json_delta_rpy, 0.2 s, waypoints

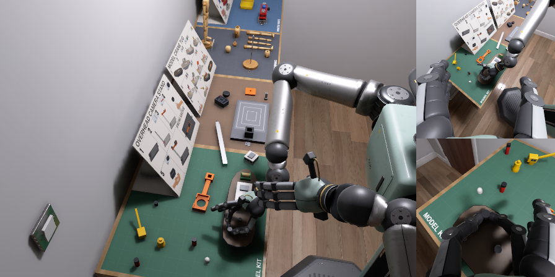R 514 70 83, 53 50 -68, 72 -70 4, 8, tips 0 -13 145, 23 88 140, 0 13 147, -23 87 140. L 390 159 460, 48 -60 -64, -83 -55 -11, 126, tips 0 76 145, 23 -74 147, 0 -74 147, -23 -74 147. Base. Camera 491 733 1188, 11 -69 -72, -98 -17 1

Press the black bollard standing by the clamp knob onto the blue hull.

{"right": {"position": {"x": 0.2, "y": -0.3, "z": -2.3}, "rotation": {"roll": 0.0, "pitch": -0.2, "yaw": 0.0}, "grip": 0.00, "thumb": {"thumb_x": 0.0, "thumb_y": 4.9, "thumb_z": -1.9}, "index": {"index_x": 0.0, "index_y": -2.0, "index_z": 0.5}, "middle": {"middle_x": 0.0, "middle_y": -9.0, "middle_z": -3.0}, "ring": {"ring_x": 0.0, "ring_y": -1.9, "ring_z": 1.0}}}
